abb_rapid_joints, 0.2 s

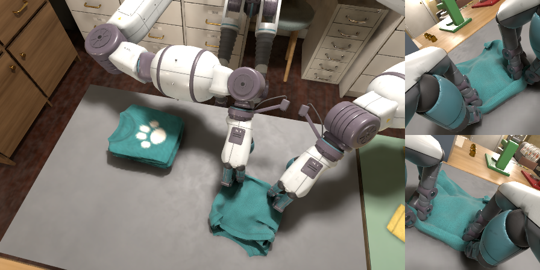R joints 107 28 -76 111 -151 90 -91, 790 36 24, 20 12 -97, 96 -21 17, 1, tips 20 49 152, 32 66 156, 6 75 152. L joints 126 54 -98 106 65 -39 42, 818 144 25, 9 -19 -98, -90 41 -16, 2, tips 22 -49 153, 31 -67 156, 6 -75 153. Torso joints 281. Base. Camera 1061 -14 694, -49 -10 -87, -19 98 0
T_ROB_R: MoveAbsJ [106.7,28.4,-76.2,110.6,-151.2,90.3,-90.8], vmax, fine, tool0;
T_ROB_R: g_MoveTo 1.3;
T_ROB_R: Set_thumb [19.6,48.8,152.4];
T_ROB_R: Set_index [31.6,66.2,156.0];
T_ROB_R: Set_middle [5.8,74.8,151.8];
T_ROB_L: MoveAbsJ [125.8,53.9,-98.0,106.1,65.2,-39.4,42.0], vmax, fine, tool0;
T_ROB_L: g_MoveTo 2.2;
T_ROB_L: Set_thumb [22.0,-48.7,153.1];
T_ROB_L: Set_index [31.1,-67.5,156.4];
T_ROB_L: Set_middle [5.8,-75.2,152.6];
Set_torso [281.5];
Set_base [0.0,0.0,0.0];

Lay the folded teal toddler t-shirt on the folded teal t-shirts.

T_ROB_R: MoveAbsJ [106.8,28.3,-76.1,110.4,-150.8,90.4,-91.0], vmax, fine, tool0;
T_ROB_R: g_MoveTo 0.0;
T_ROB_R: Set_thumb [25.0,79.6,138.1];
T_ROB_R: Set_index [27.8,38.3,142.9];
T_ROB_R: Set_middle [6.0,71.1,151.0];
T_ROB_L: MoveAbsJ [126.0,53.8,-97.9,105.9,66.0,-39.8,41.4], vmax, fine, tool0;
T_ROB_L: g_MoveTo 0.0;
T_ROB_L: Set_thumb [25.9,-81.4,138.3];
T_ROB_L: Set_index [28.2,-38.8,143.4];
T_ROB_L: Set_middle [6.1,-69.3,150.5];
Set_base [0.0,0.1,0.0];
